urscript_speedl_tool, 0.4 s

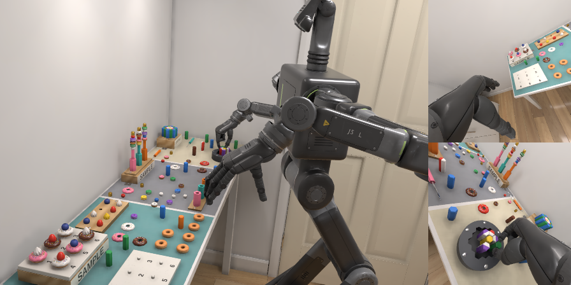R 88 655 1787, -1 100 -1, -95 -1 -30, 4, tips 15 34 124, 15 61 125, 7 45 63, -10 43 56, -22 41 51. L 76 390 764, 0 100 0, 100 0 8, 96, tips 15 12 123, 21 -106 124, 4 -106 125, -13 -107 122, -28 -104 102. Base. Camera 1503, 2 33 94, 100 -7 0

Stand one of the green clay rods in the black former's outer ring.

speedl(in_tool([0.000, 0.000, 0.000, 0.00, 0.00, 0.00]), a=5) # right
rq_move(234) # right
set_thumb([-0.002, -0.017, 0.003]) # right
set_index([-0.002, 0.016, 0.003]) # right
set_middle([0.000, 0.000, 0.000]) # right
set_ring([0.000, 0.000, 0.000]) # right
set_little([0.000, 0.000, 0.000]) # right
speedl(in_tool([0.000, 0.000, 0.000, 0.00, 0.00, 0.00]), a=5) # left
rq_move(0) # left
set_thumb([0.000, 0.000, 0.000]) # left
set_index([0.000, 0.000, 0.000]) # left
set_middle([0.000, 0.000, 0.000]) # left
set_ring([0.000, 0.000, 0.000]) # left
set_little([0.000, 0.000, 0.000]) # left
set_base([0.000, 0.000, 0.000])
